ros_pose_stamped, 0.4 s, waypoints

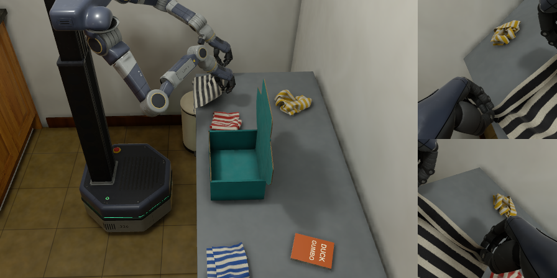R 543 -66 886, 3 1 -100, 99 14 3, 0, tips 16 44 122, 21 58 124, 4 58 124, -13 54 122, -27 57 109. L 542 130 886, 3 -1 -100, -99 13 -3, 0, tips 16 -43 121, 21 -57 124, 4 -58 124, -12 -55 122, -28 -57 109. Base. Camera 448 -1612 2044, 1 72 -69, 100 -2 0
right_pose: {position: {x: 0.5428, y: -0.0658, z: 0.8856}, orientation: {x: 0.655, y: 0.755, z: 0.013, w: 0.011}}
right_gripper: {position: 0.0000}
right_thumb: {thumb_x: 0.0161, thumb_y: 0.0436, thumb_z: 0.1216}
right_index: {index_x: 0.0213, index_y: 0.0578, index_z: 0.1244}
right_middle: {middle_x: 0.0040, middle_y: 0.0577, middle_z: 0.1243}
right_ring: {ring_x: -0.0125, ring_y: 0.0545, ring_z: 0.1216}
right_little: {little_x: -0.0274, little_y: 0.0566, little_z: 0.1091}
left_pose: {position: {x: 0.5424, y: 0.1301, z: 0.8858}, orientation: {x: -0.659, y: 0.752, z: -0.012, w: 0.009}}
left_gripper: {position: 0.0000}
left_thumb: {thumb_x: 0.0163, thumb_y: -0.0432, thumb_z: 0.1213}
left_index: {index_x: 0.0209, index_y: -0.0573, index_z: 0.1240}
left_middle: {middle_x: 0.0042, middle_y: -0.0579, middle_z: 0.1237}
left_ring: {ring_x: -0.0124, ring_y: -0.0550, ring_z: 0.1215}
left_little: {little_x: -0.0279, little_y: -0.0570, little_z: 0.1093}
base: {forward: 0.0000, left: 0.0000, turn_left: 0.000}

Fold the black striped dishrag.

right_pose: {position: {x: 0.5762, y: -0.0657, z: 0.8812}, orientation: {x: 0.655, y: 0.755, z: 0.014, w: 0.012}}
right_thumb: {thumb_x: 0.0167, thumb_y: 0.0492, thumb_z: 0.1195}
right_index: {index_x: 0.0206, index_y: 0.0531, index_z: 0.1231}
right_middle: {middle_x: 0.0040, middle_y: 0.0571, middle_z: 0.1241}
right_ring: {ring_x: -0.0125, ring_y: 0.0544, ring_z: 0.1217}
right_little: {little_x: -0.0270, little_y: 0.0573, little_z: 0.1091}
left_pose: {position: {x: 0.5750, y: 0.1307, z: 0.8812}, orientation: {x: -0.659, y: 0.752, z: -0.013, w: 0.010}}
left_thumb: {thumb_x: 0.0163, thumb_y: -0.0480, thumb_z: 0.1194}
left_index: {index_x: 0.0206, index_y: -0.0537, index_z: 0.1227}
left_middle: {middle_x: 0.0042, middle_y: -0.0583, middle_z: 0.1237}
left_little: {little_x: -0.0279, little_y: -0.0570, little_z: 0.1094}
base: {forward: 0.0000, left: -0.0001, turn_left: 0.000}
